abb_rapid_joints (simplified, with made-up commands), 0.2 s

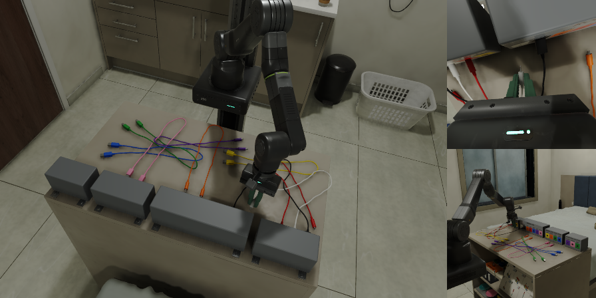R joints -32 57 64 -9 52 47, 660 272 902, 17 -3 -98, -16 -99 1, 10. Torso joints 487. Base. Camera 1232 287 1739, -66 -15 -74, -30 95 7
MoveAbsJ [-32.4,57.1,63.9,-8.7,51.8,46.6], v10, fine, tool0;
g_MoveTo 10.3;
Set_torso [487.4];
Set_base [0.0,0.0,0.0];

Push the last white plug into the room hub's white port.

MoveAbsJ [-30.3,58.7,61.0,-6.9,51.7,35.4], v150, fine, tool0;
g_MoveTo 0.0;
